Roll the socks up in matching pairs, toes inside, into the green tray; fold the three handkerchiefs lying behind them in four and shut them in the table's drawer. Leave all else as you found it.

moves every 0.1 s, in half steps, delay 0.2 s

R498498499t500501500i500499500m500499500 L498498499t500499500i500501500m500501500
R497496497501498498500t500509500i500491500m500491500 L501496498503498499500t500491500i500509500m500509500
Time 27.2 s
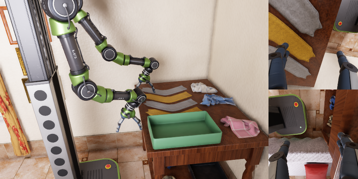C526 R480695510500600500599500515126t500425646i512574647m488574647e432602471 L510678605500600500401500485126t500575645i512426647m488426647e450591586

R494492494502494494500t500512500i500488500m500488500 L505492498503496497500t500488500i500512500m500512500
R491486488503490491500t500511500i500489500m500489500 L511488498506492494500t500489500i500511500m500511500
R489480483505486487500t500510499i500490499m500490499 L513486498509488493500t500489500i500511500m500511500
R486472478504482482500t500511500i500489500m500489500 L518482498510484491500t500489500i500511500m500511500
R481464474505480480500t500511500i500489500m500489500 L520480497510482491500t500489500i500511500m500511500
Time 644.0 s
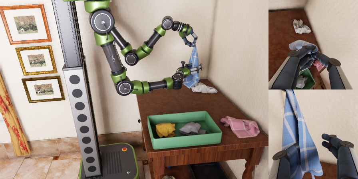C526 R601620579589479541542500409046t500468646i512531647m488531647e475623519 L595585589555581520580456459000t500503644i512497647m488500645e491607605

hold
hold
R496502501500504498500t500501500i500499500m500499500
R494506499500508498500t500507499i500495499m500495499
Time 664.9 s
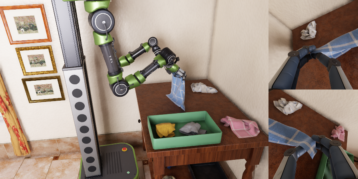C526 R575636562569572510549464421000t500497641i512504644m488506644e470624518 L566636620569572511477536410000t500503644i512498646m488499646e453624624

R542538508 L542540506
R542540508 L542540506
R542540506 L542540508
R542540506 L542540506
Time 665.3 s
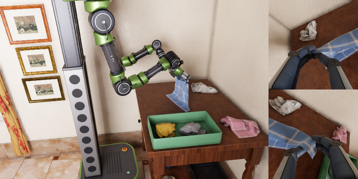C526 R582642564569572510549464421000t500497641i512504644m488506644e474623519 L573642621569572511477536410000t500503644i512498646m488499646e457623624

R542540506 L542538506
R542540506 L542540506
R542540506 L542540506
R540540506 L540540506
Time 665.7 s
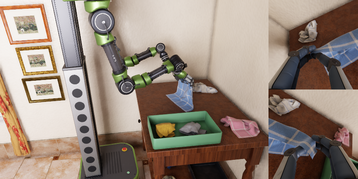C526 R589649565569572510549464421000t500497641i512504644m488506644e478622521 L580649622569572511477536410000t500503644i512498646m488499646e462622625

R540540506 L540540506
R540540506 L540540506
R538540506 L538540506
R538538504 L536538507
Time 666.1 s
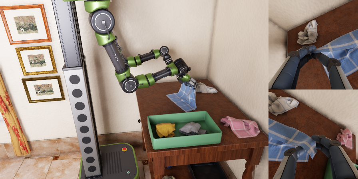C526 R595655566569572510549464421000t500497641i512504644m488506644e483620522 L587655623569572511477536410000t500503644i512498646m488499646e467621625

R531534504 L532534506
R527530505 L529530504
R523524503 L523524503
R517520503 L519518502
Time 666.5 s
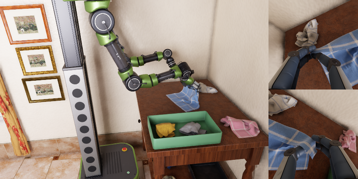C526 R602662567569572510549464421000t500497641i512504644m488506644e489618523 L593661625569572511477536410000t500503644i512498646m488499646e472619626

hold
R504506501 L504506501
R500500500
hold
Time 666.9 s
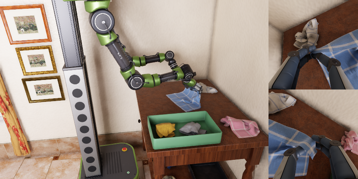C526 R605665567569572510549464421000t500497641i512504644m488506644e492617524 L596665625569572511477536410000t500503644i512498646m488499646e476617626

hold
R504500501500498500500 L502498500
R513502503 L506500501
R522504506502496500500 L513502503500496500500
R530504508502494500500 L518504507
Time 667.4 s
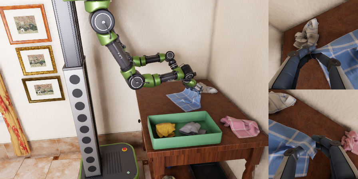C526 R605666567569572510549464421000t500497641i512504644m488506644e492617524 L597666625569572511477536410000t500503644i512498646m488499646e476617626

R535506509500492500500 L522506508500494500500
R538506508500492500500 L524506507500494500500
R538506508500492500500 L524506507500492500500
R539506510500492500500 L524506507500492500500
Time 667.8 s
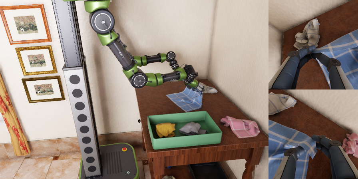C526 R610667568568572512552464422000t500497641i512504644m488506644e497614525 L599666626568572512478536409000t500503644i512498646m488499646e479616627

R539506510500492500500 L524506507500492500500
R539506510500492500500 L524506507502492500500
R541506510500492500500 L524506505500492500500
R541504510500492500500 L524506505
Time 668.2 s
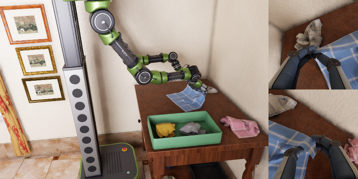C526 R616668570568572515555464424000t500497641i512504644m488506644e505610526 L604668627568572515482536408000t500503644i512498646m488499646e483614627

R539504510500492500500 L524506505500494500500
R537504509500492500500 L522506508500494500500
R530504508 L520504506500494500500
R524502505500496500500 L515504505500494500500
